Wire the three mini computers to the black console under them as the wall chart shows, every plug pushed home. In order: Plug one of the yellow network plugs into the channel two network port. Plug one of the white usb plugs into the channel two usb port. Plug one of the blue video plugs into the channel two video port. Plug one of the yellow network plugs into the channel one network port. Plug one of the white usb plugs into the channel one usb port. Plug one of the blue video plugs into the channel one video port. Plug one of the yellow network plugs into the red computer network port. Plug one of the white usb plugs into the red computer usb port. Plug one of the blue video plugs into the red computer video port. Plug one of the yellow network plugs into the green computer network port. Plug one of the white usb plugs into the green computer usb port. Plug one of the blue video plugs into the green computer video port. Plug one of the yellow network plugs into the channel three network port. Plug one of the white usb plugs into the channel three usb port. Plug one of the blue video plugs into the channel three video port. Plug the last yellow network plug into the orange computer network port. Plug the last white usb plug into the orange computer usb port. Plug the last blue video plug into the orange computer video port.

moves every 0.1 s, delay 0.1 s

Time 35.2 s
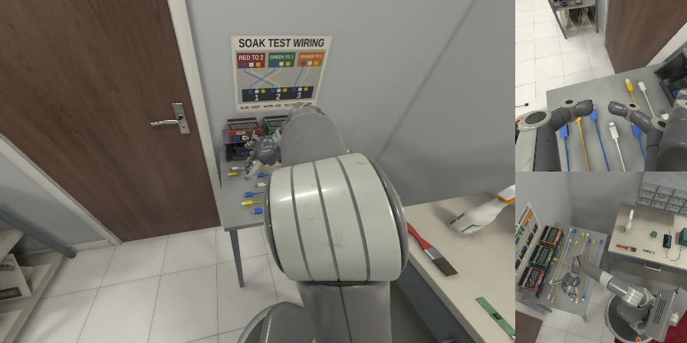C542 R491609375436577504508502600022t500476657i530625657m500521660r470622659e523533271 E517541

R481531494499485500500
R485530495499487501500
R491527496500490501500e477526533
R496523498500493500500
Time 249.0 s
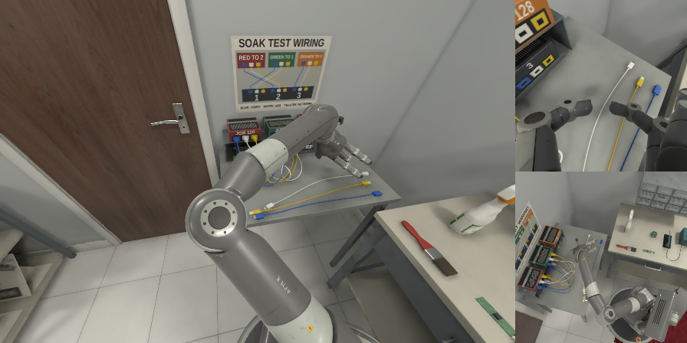C542 R587609396554577534561492421026t500474658i530625657m500523660r470625657e488572297 E517541

R534514485500517499500
R533515486499517499500
R533517487499517500500
R531519487499516500500
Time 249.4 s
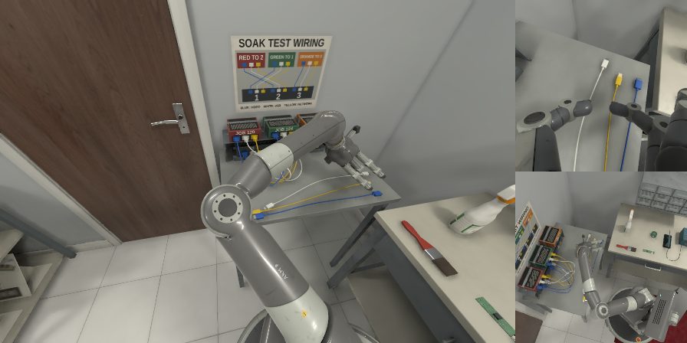C542 R600615390561576520541491409026t500474658i530625657m500523660r470625657e491579306 E517541

R527519488499515499500
R521519491500513499500
R515517493500510500500
R510513495500507500500
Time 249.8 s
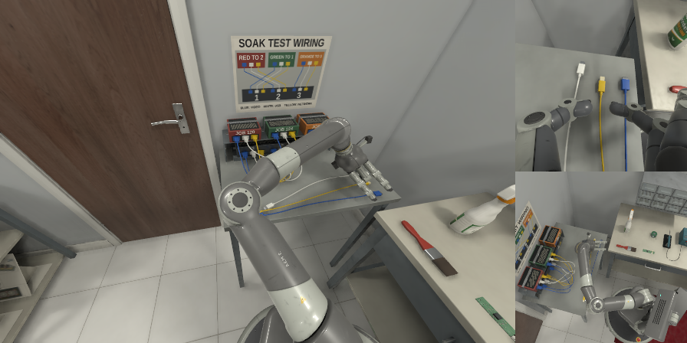C542 R612623385565576504518490402026t500474658i530625657m500523660r470625657e496588316 E517541

R506509497500505500500
R503506498
R502502498500501500500
R501500498
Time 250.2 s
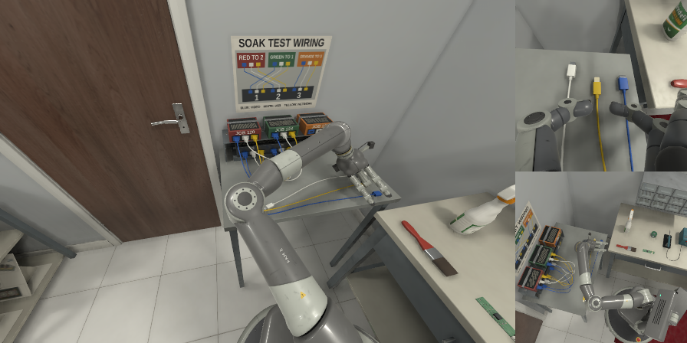C542 R615628384565576499510490401026t500474658i530625657m500523660r470625657e499592320 E517541

hold
hold
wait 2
R501501500
R501502500
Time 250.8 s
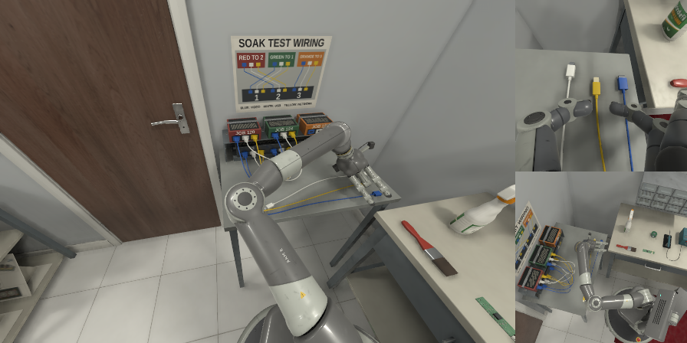C542 R615628384565576498510490401026t500474658i530625657m500523660r470625657e499592319 E517541

hold
hold
hold
R505502499500499500500
R510505500
